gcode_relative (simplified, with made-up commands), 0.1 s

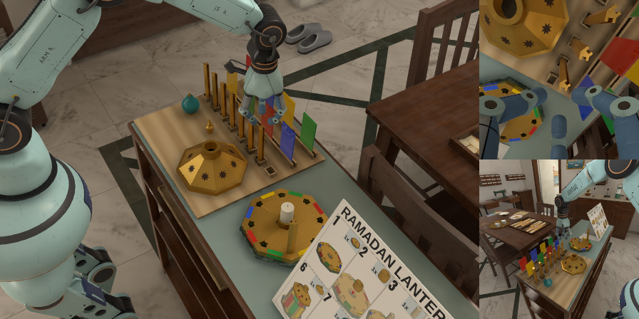R 535 -126 185, -1 -1 -100, 100 2 -1, 30, tips 0 -23 146, 20 12 147, -20 11 147. Base. Camera 29 -915 1052, 33 59 -74, 87 -50 -1

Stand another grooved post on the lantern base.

G91 G1 X0.3 Y1.5 Z-5.1 A0.0 B0.0 C0.0 S30.6
